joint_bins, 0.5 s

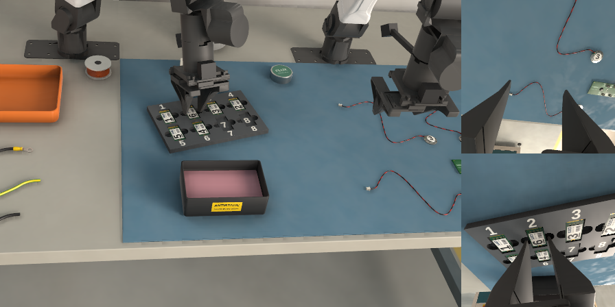R joints 48 9 118 37 100 30, 287 -62 22, 33 9 -94, -27 96 0, 28. L joints 1 24 77 79 91 0, 397 297 113, 1 2 -100, 3 100 2, 75. Camera 1193 -210 748, -72 19 -67, 14 98 13

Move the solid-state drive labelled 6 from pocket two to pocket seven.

128 128 130 126 128 128 80 128 128 128 128 128 128 255
